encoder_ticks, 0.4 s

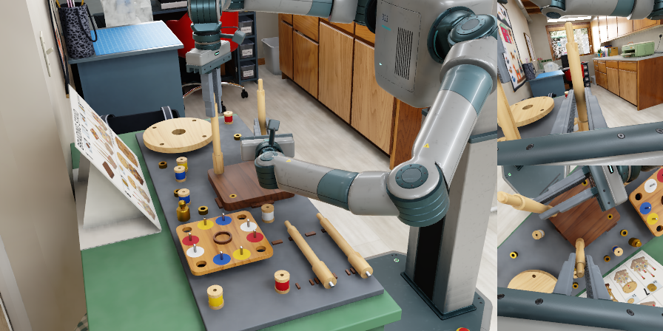R joints 99 19 -89 89 -82 94 -60, 629 -40 223, 0 0 -100, 75 66 0, 19. L joints 59 40 -81 101 -18 44 -100, 500 -37 162, -25 -97 0, -97 25 0, 19. Torso joints 734. Base. Camera 917 1204 749, -25 -84 -48, -95 31 -5
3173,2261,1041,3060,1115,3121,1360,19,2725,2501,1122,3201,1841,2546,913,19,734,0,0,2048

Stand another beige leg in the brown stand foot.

3196,2260,1004,3060,1139,3094,2067,0,2724,2501,1122,3201,1841,2547,912,0,735,0,0,2048
